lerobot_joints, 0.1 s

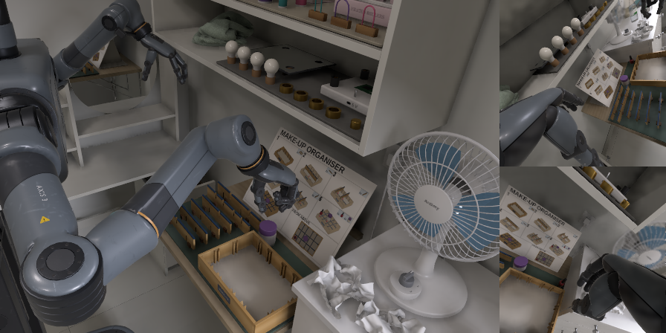R joints 8 77 -9 132 53 -72 48, 522 -307 1136, 0 0 -100, 100 0 0, 24, tips 17 26 124, 25 67 125, 6 67 125, -13 40 67. L joints -1 59 25 143 75 -94 17, 428 302 1214, 0 0 -100, -92 39 0, 96, tips 17 13 122, 29 -106 123, 6 -107 125, -18 -107 121. Torso joints 782. Base. Camera 179 -910 1669, 36 76 -54, 92 -39 6
{"right_j1.pos": 8.4, "right_j2.pos": 76.6, "right_j3.pos": -9.0, "right_j4.pos": 131.5, "right_j5.pos": 53.0, "right_j6.pos": -72.1, "right_j7.pos": 47.6, "right_grip.pos": 25, "right_thumb_x.pos": 17.0, "right_thumb_y.pos": 26.5, "right_thumb_z.pos": 123.9, "right_index_x.pos": 25.4, "right_index_y.pos": 67.3, "right_index_z.pos": 124.9, "right_middle_x.pos": 5.6, "right_middle_y.pos": 67.0, "right_middle_z.pos": 124.6, "right_ring_x.pos": -13.1, "right_ring_y.pos": 40.2, "right_ring_z.pos": 67.2, "left_j1.pos": -0.6, "left_j2.pos": 58.5, "left_j3.pos": 24.8, "left_j4.pos": 143.1, "left_j5.pos": 74.7, "left_j6.pos": -93.9, "left_j7.pos": 17.1, "left_grip.pos": 100, "left_thumb_x.pos": 16.9, "left_thumb_y.pos": 12.7, "left_thumb_z.pos": 121.9, "left_index_x.pos": 29.1, "left_index_y.pos": -106.0, "left_index_z.pos": 123.5, "left_middle_x.pos": 5.6, "left_middle_y.pos": -106.9, "left_middle_z.pos": 124.6, "left_ring_x.pos": -18.0, "left_ring_y.pos": -107.0, "left_ring_z.pos": 121.0, "t1.pos": 782.0, "forward.pos": 0.0, "left.pos": 0.0, "turn_left.pos": 0.0}

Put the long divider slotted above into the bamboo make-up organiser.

{"right_j1.pos": 8.7, "right_j2.pos": 76.5, "right_j3.pos": -9.4, "right_j4.pos": 131.3, "right_j5.pos": 52.9, "right_j6.pos": -72.1, "right_j7.pos": 47.6, "right_grip.pos": 26, "right_thumb_x.pos": 17.1, "right_thumb_y.pos": 26.2, "right_thumb_z.pos": 124.1, "right_index_x.pos": 25.1, "right_index_y.pos": 67.5, "right_index_z.pos": 124.9, "right_middle_x.pos": 5.6, "right_middle_y.pos": 67.2, "right_middle_z.pos": 124.7, "right_ring_x.pos": -13.0, "right_ring_y.pos": 40.3, "right_ring_z.pos": 67.0, "left_j1.pos": -0.4, "left_j2.pos": 58.6, "left_j3.pos": 24.5, "left_j4.pos": 142.9, "left_j5.pos": 74.5, "left_j6.pos": -93.7, "left_j7.pos": 17.1, "left_grip.pos": 100, "left_thumb_x.pos": 16.9, "left_thumb_y.pos": 12.7, "left_thumb_z.pos": 122.0, "left_index_x.pos": 29.1, "left_index_y.pos": -106.0, "left_index_z.pos": 123.5, "left_middle_x.pos": 5.6, "left_middle_y.pos": -106.9, "left_middle_z.pos": 124.6, "left_ring_x.pos": -18.0, "left_ring_y.pos": -107.0, "left_ring_z.pos": 121.0, "t1.pos": 782.0, "forward.pos": -0.4, "left.pos": 0.0, "turn_left.pos": 0.0}
